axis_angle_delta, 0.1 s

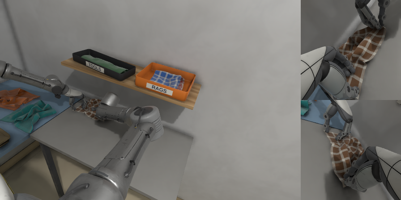R 721 142 33, 1 4 -100, 69 72 3, 0, tips 17 44 134, 25 55 136, 6 56 137, -11 51 132. L 730 338 17, 2 -3 -100, -80 60 -3, 34, tips 14 -24 134, 25 -75 135, 6 -75 135, -12 -76 131. Base. Camera 62 -352 752, 78 25 -57, 38 -91 13

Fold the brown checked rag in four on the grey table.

right position: 0.0 0.6 -0.2; rotation: 0.04 1.00 -0.05 0.1; thumb: 0.3 2.2 -0.9; index: -0.4 -1.4 -0.6; middle: 0.0 -0.9 -0.4; ring: 0.0 0.0 0.0
left position: -0.3 0.1 -0.6; rotation: -0.94 -0.32 -0.13 0.5; gripper: 2.7; thumb: 0.1 -0.3 0.0; index: 0.0 0.5 0.0; middle: 0.0 0.5 0.0; ring: 0.0 0.5 0.0
base: 0.0 0.0 0.0
